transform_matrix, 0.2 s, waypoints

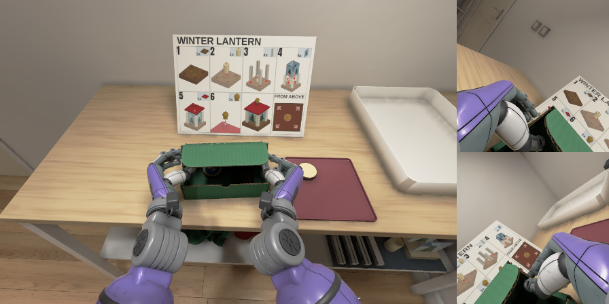R 520 -74 110, 87 44 -22, 45 -89 0, 0, tips 15 37 124, 17 51 125, 6 46 63, -10 43 55. L 511 125 110, 86 -45 -23, -46 -89 0, 33, tips 15 -23 125, 21 -71 125, 4 -71 125, -13 -71 122. Base. Head 3 48. Camera 177 4 511, 67 3 -74, 5 -100 0
right matrix: 0.195 0.453 0.870 0.520 0.102 -0.892 0.441 -0.074 0.976 0.003 -0.220 0.110; gripper: 0.000; thumb: 0.015 0.037 0.124; index: 0.017 0.051 0.125; middle: 0.006 0.046 0.063; ring: -0.010 0.043 0.055
left matrix: 0.207 -0.459 0.864 0.511 -0.107 -0.888 -0.447 0.125 0.973 0.000 -0.233 0.110; gripper: 0.033; thumb: 0.015 -0.023 0.125; index: 0.021 -0.071 0.125; middle: 0.004 -0.071 0.125; ring: -0.013 -0.071 0.122
base: 0.000 0.000 0.000
head: 0.051 0.840

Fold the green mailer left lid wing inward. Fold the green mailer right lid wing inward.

right matrix: 0.207 0.453 0.867 0.520 0.106 -0.891 0.441 -0.075 0.973 0.001 -0.233 0.106; gripper: 0.001; thumb: 0.018 0.055 0.117; index: 0.020 0.035 0.118; middle: 0.006 0.046 0.062
left matrix: 0.206 -0.460 0.864 0.482 -0.106 -0.888 -0.447 0.124 0.973 0.000 -0.231 0.117; gripper: 0.040; thumb: 0.015 -0.019 0.124; index: 0.021 -0.074 0.125; middle: 0.004 -0.074 0.125; ring: -0.013 -0.075 0.122
base: 0.000 -0.001 0.000
